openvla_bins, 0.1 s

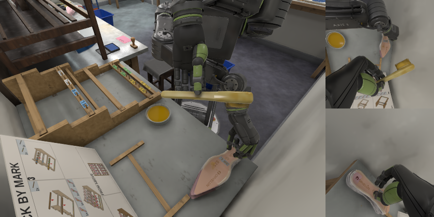R 238 139 536, -26 80 53, 66 56 -51, 13, tips 15 33 124, 24 61 125, 6 61 126, -10 41 66, -21 39 60. L 75 -36 335, -3 93 -36, -22 -36 -91, 4, tips 13 -38 123, 21 -55 127, 5 -58 125, -12 -58 120, -28 -65 110. Base. Camera 1387, -1 -67 -75

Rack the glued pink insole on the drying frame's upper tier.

126 131 130 128 128 128 36 128 128 128 128 128 128 128 128 128 128 128 128 128 128 128 128 128 128 128 128 128 0 128 128 128 128 128 128 128 128 128 128 128 128 128 128 128 128 128 128
